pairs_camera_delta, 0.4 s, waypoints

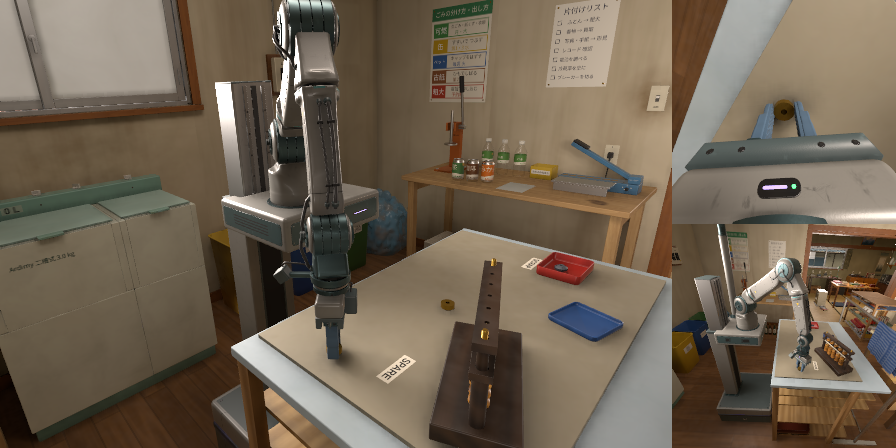R -4 226 752, 4 94 33, 8 -34 94, 29. Base. Camera 489, -4 -94 -33

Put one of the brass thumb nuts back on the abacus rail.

position x=+46 y=-71 z=-75 rotation rx=-1.1 ry=-24.4 rz=-8.7 grip=-17 | base forward=+0 left=+0 turn_left=+0.0
